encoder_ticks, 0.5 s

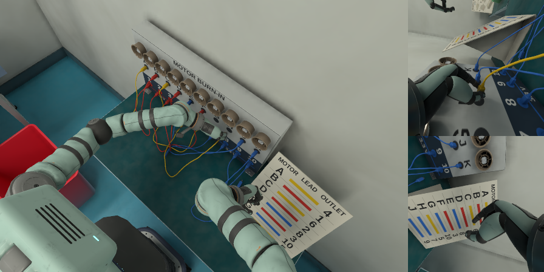R joints 137 59 -118 127 -138 102 -132, 464 -217 302, -2 -57 -82, 100 -3 0, 12, tips 13 22 104, 13 57 105, 6 36 62. L joints 62 35 -40 80 94 -48 -50, 640 27 187, 58 -25 -78, 0 95 -31, 2, tips 13 -29 104, 14 -48 105, 5 -38 52. Torso joints 228. Base. Camera 226 -191 1075, 36 27 -89, 66 -75 4
3606,2724,700,3488,474,3206,551,12,13,22,104,13,57,105,6,36,62,2749,2442,1594,2956,3113,1504,1483,2,13,-29,104,14,-48,105,5,-38,52,228,0,0,2048

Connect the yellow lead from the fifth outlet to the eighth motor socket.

3605,2724,700,3488,474,3206,551,12,12,22,104,13,57,105,6,37,62,2762,2430,1592,2924,3119,1500,1482,0,16,-51,95,17,-28,96,5,-38,53,228,0,0,2048
